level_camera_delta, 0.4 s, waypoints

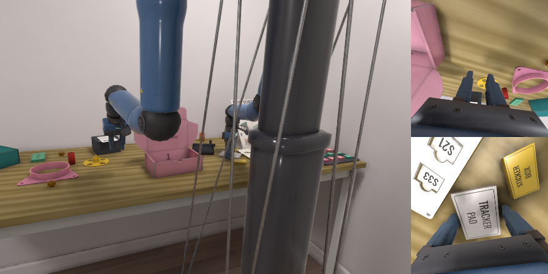R 143 399 1194, -1 100 -1, -33 -1 -94, 93. L -340 285 901, -19 92 36, -88 0 -47, 29. Base. Camera 1194, 1 25 97, 100 -3 0

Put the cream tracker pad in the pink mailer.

R500500500500500500492 B500500500
